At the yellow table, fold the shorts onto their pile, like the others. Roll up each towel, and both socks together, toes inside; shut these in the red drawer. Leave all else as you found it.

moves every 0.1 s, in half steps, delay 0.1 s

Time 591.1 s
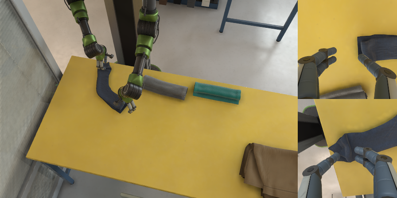C562 R416873509499600497474497404033t500474646i512524646m488525646e383785569 L459864430498599489433507574049t500533645i512467646m488467646e491783504

R503498512492498503500 L531464516491506501500
R502498515492498503500 L530464517492506503500
R502498518492498503500 L528464515492504503500
R503498519491496501500 L528464515493504500500
R503500519491496501500 L528464515493504500500
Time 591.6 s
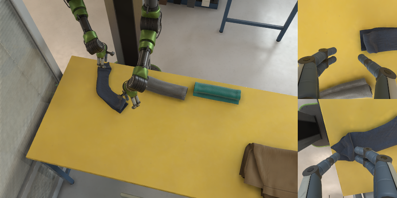C562 R417873511498600492476491403033t500474646i512524646m488525646e381785572 L464857433496599483435510575049t500533645i512467646m488467646e493785511

R503500519491498501500 L525468513493504500500
R502500515492498503500 L519476512
L511484507
L506492506498502501500
hold
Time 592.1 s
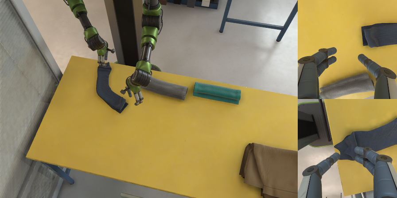C562 R417873514497599486478486404033t500474646i512524646m488525646e378784576 L469852435495598480437513577049t500533645i512467646m488467646e495786517

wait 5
L501498502
hold
hold
hold
R499498498 B499500500
R497498495 B497501500
